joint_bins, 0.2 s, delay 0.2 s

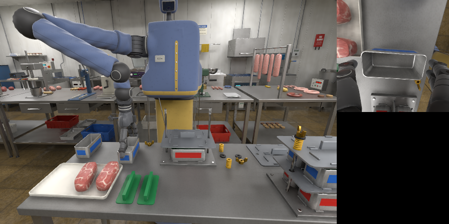R joints 103 34 -126 130 -61 -10 -4, 535 -156 67, 0 0 -100, -100 -9 0, 152, tips 0 -102 171, 15 100 172, -15 100 172. Torso joints 797. Base. Camera 1257 167 485, -94 -15 -31, -15 99 -2

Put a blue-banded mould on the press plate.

128 128 128 128 128 128 128 255 128 128 128 128 128 128 128 128 128 128 128 128 128
